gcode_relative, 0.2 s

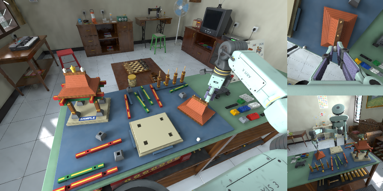R 677 -366 149, 1 0 -100, 74 -67 1, 11. Base. Camera 240 -5 567, 75 -4 -66, -6 -100 0

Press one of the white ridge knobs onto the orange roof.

G91 G1 X0.0 Y-2.1 Z-7.2 A0.0 B0.5 C0.0 S0.1
